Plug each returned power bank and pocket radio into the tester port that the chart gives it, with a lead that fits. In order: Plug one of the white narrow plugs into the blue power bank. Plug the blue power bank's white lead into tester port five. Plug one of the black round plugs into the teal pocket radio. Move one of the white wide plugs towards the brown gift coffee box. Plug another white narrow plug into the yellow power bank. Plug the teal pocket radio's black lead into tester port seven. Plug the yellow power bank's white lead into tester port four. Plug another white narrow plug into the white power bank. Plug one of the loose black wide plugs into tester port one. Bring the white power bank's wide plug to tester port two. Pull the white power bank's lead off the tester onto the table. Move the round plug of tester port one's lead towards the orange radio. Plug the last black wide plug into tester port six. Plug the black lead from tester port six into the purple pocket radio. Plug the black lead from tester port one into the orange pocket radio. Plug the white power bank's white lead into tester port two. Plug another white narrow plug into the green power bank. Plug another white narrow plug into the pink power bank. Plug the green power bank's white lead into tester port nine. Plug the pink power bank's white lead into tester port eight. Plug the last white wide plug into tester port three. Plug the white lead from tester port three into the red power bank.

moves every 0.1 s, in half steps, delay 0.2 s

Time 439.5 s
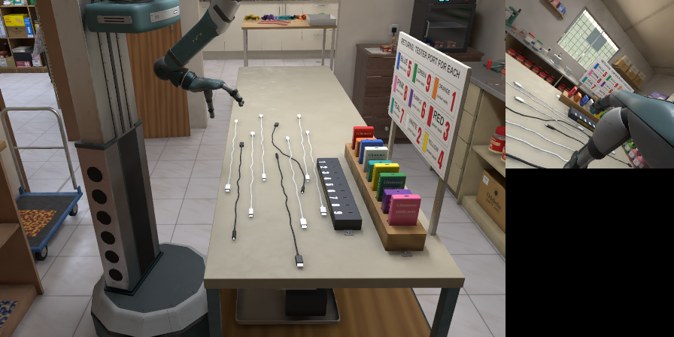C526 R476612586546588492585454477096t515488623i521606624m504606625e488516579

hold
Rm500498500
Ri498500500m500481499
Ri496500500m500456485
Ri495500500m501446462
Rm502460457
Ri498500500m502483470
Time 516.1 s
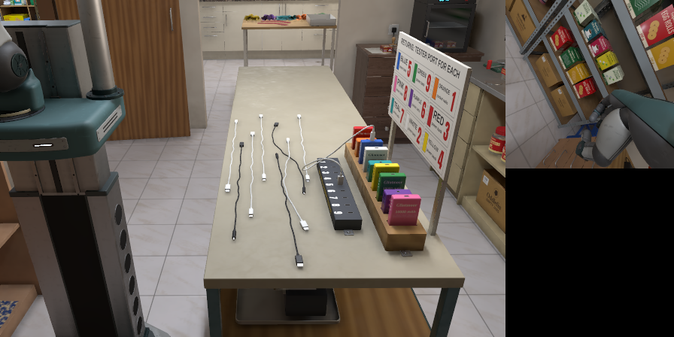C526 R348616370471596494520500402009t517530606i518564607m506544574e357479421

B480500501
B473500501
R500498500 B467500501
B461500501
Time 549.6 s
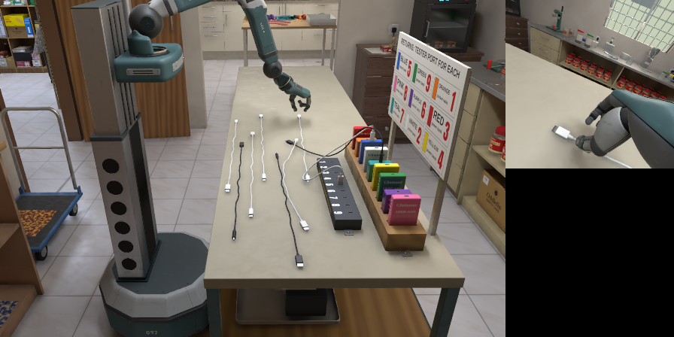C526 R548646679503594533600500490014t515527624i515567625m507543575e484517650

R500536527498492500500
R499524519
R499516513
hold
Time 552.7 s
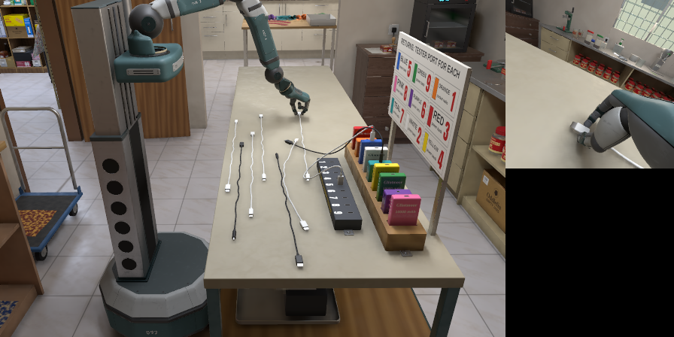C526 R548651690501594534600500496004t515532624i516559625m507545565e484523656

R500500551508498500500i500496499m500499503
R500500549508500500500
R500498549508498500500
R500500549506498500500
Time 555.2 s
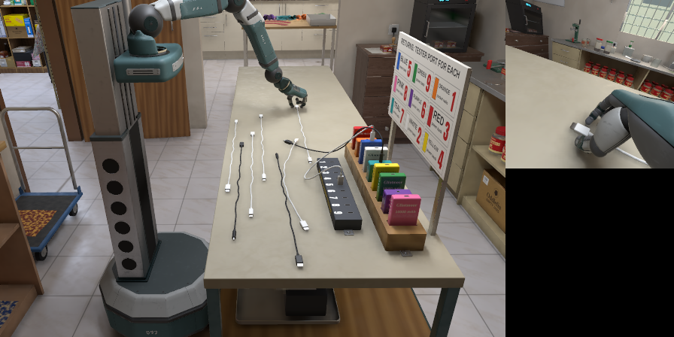C526 R549654719501589546600500499016t516525624i515569625m507543571e481534668

R499486496t500509499i501491499m500501498
R500472492m500500497
R500464490m500500497
R500462490500502500500t499495501i499504501m500500502
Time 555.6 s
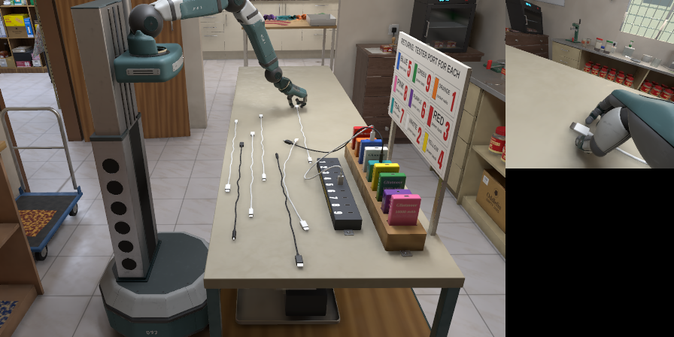C526 R548653718501589546600500499009t516530623i516564625m506544572e480531668

R500462492m500499503
R500466494
R499480496m500500502
hold
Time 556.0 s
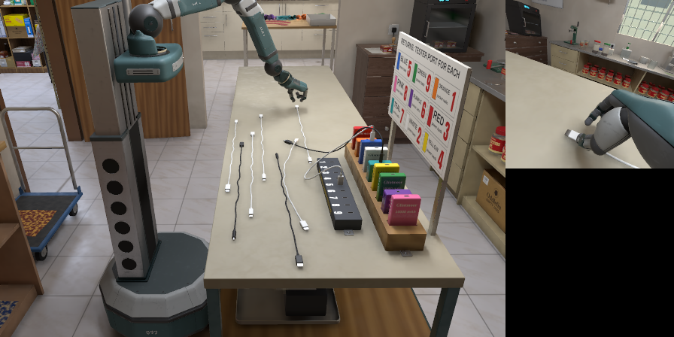C526 R548645716501589546600500498012t515528624i516566625m506543573e479524666

hold
hold
R490490476502504500500t500503500i500497500
R479480450502508500500t501507499i501493499m500500498
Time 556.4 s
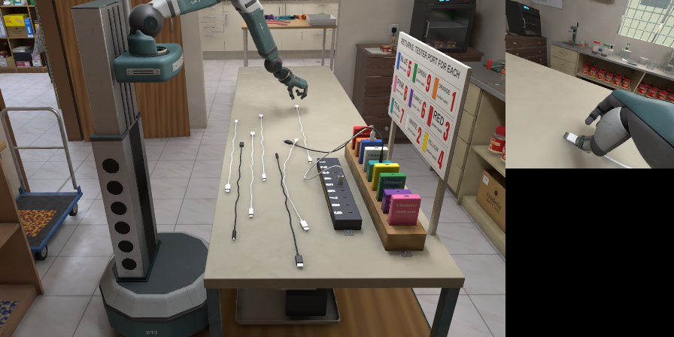C526 R548643716501589546600500498013t515526624i515567625m506543574e479523666

R472472429502512501500t500503500i500497500m500501500
R467470416502514501500t500499500i500501500m500500501
R461470409504514499500i499503500
R458470405504516499500
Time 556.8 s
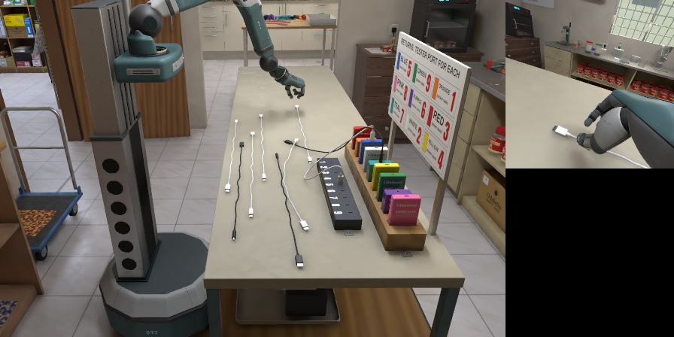C526 R543638702505588547599500490008t515530624i516564625m506544574e478513660

R459470403502518500500
R459470403502518500500
R459470403502518500500
R459470403504520501500
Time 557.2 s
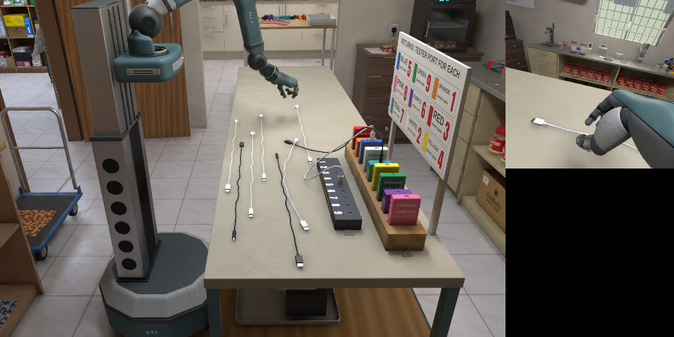C526 R534631681512587549597499477011t515528624i515565625m506543575e476503651

R459470403504522501500
R459470403502522500500
R459470403502522500500
R459470403502524500500
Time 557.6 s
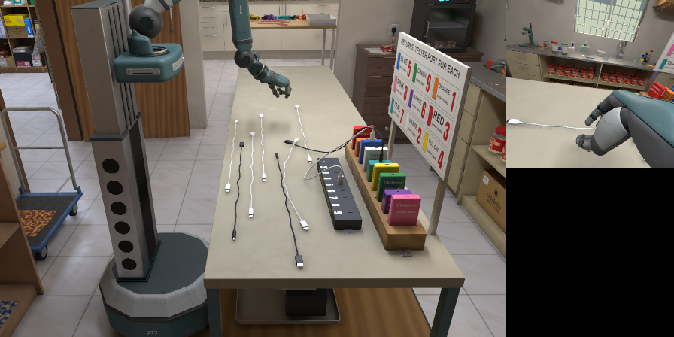C526 R525624661520585549593500462011t515528624i515565625m506543575e473494640

R459472401504526499500
R461472402503526497500
R470472406501526498500
R480472412502526500500
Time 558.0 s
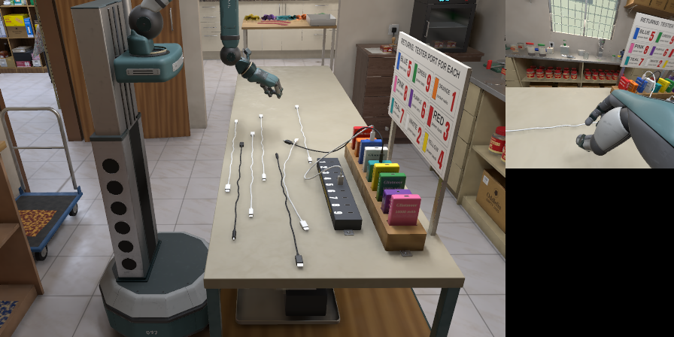C526 R517617640530584546584500446011t515528624i515565625m506543575e469488629

R492478426502522500500
R502484442500516500500
R506492466500510500500
R502498485
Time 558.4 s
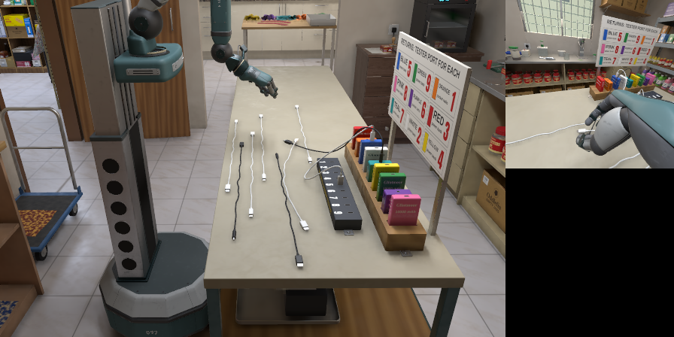C526 R515612625537583542575500433011t515528624i515565625m506543575e464483621

hold
hold
hold
hold
B500500498
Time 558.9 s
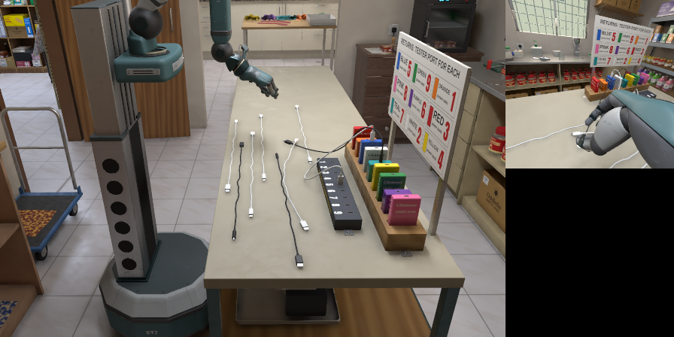C526 R515612623538583541573500432011t515528624i515565625m506543575e464483620

B499500494
B498500487
B497500480
B497500473
B496500466
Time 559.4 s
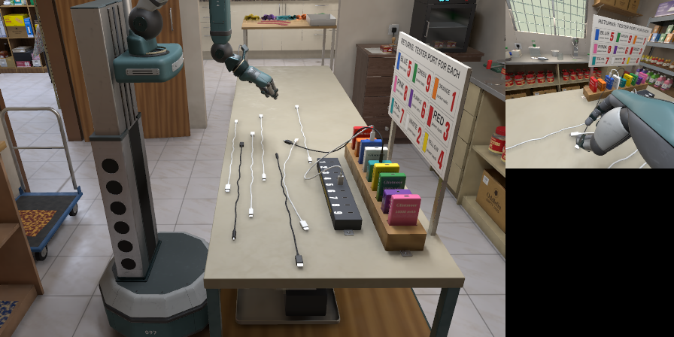C526 R514612620539583540572500430011t515528624i515565625m506543575e463483617

B495500460
R500500498 B494500454
B493500448
B492500443
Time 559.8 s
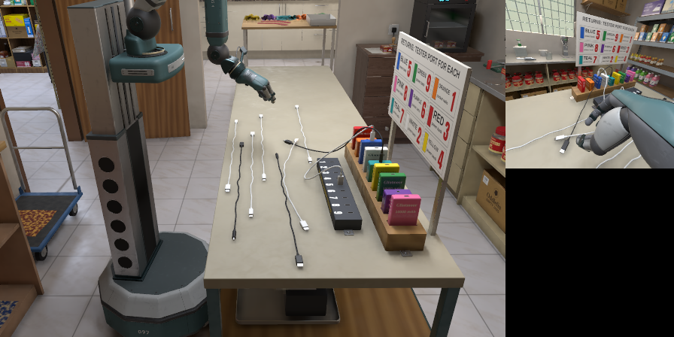C526 R511612607543583536564500423011t515528624i515565625m506543575e459483609

B491500438
B491501433
B491501429
R500500498 B490501426
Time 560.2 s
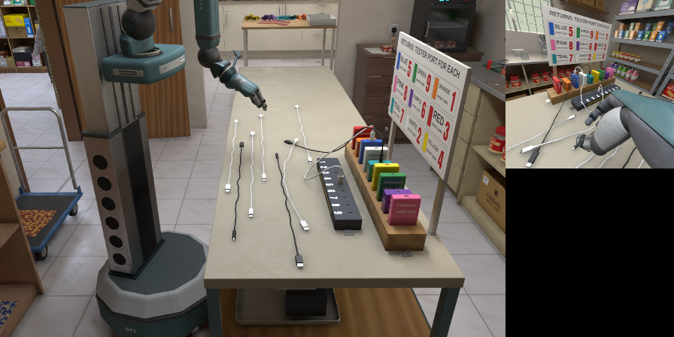C526 R503612587549583528549500413011t515528624i515565625m506543575e451483598

B489501423
B489501420
B489501418
B489501417
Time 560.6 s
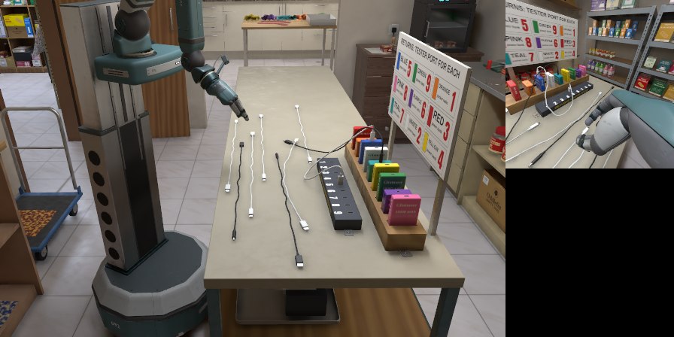C526 R487612564554583516528500404011t515528624i515565625m506543575e439483586

B489501416
B489501415
B488501415
B488501416
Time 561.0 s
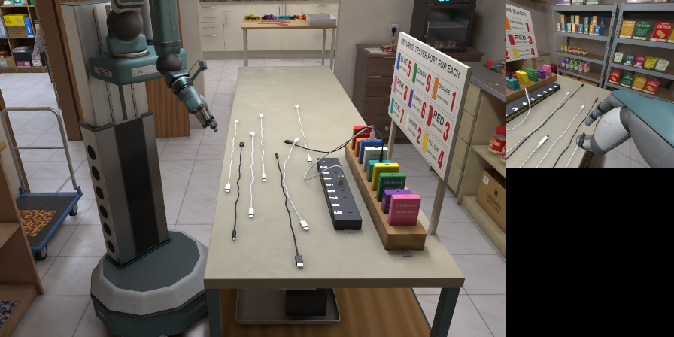C526 R463612543556583502503500400011t515528624i515565625m506543575e423483576

B489501418
B490501419
B490501422
B490501425
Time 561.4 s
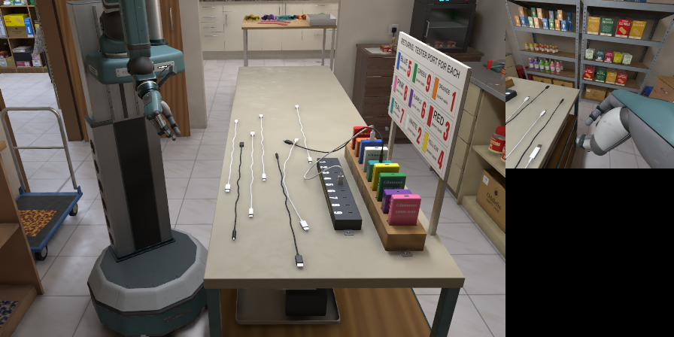C526 R435612529555583488478500402011t515528624i515565625m506543575e404483571

B490501428
B491501432
B491501436
B492501442
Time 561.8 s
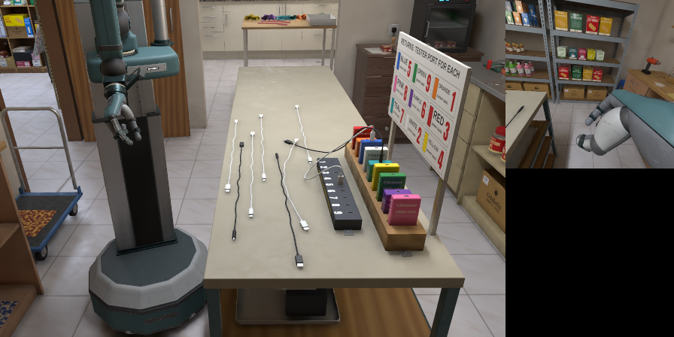C526 R408612522551583476457500410011t515528624i515565625m506543575e388483570

B493501447
B494501452
B494501458
R500500500 B495501464
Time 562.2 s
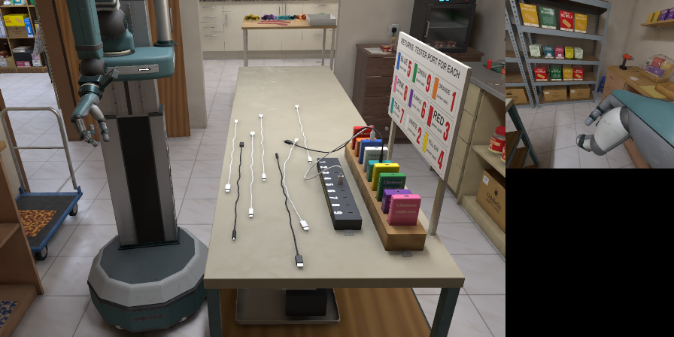C526 R387612521546583467442500419011t515528624i515565625m506543575e376483572

B496501471
R502500500 B497501477
B498501484
B499501490
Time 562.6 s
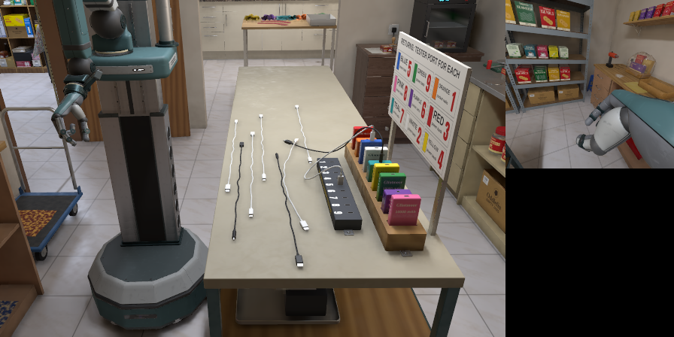C526 R375612523542583463434500425011t515528624i515565625m506543575e369483574

B502500496
B509501499
B519501500
B530500498
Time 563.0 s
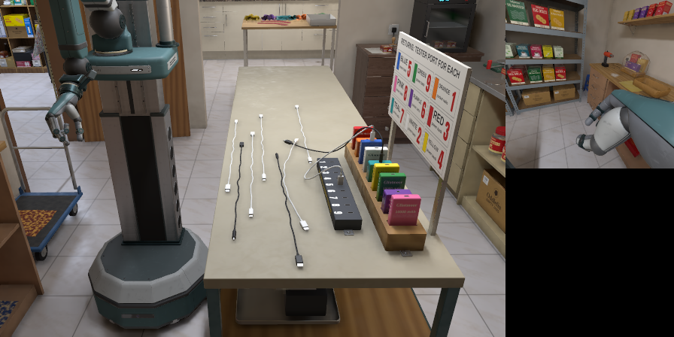C526 R372612523542583462432500426011t515528624i515565625m506543575e368483573

B540500494
B549500496
B556500497
B561500496
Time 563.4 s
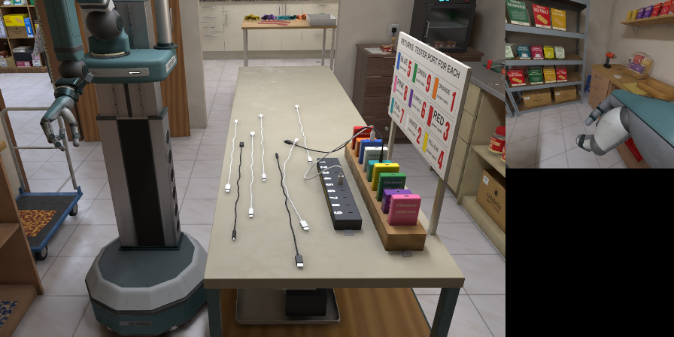C526 R373612508542583462433500426011t515528624i515565625m506543575e369483557

B565499496
B567499497
B567499499
B565499500
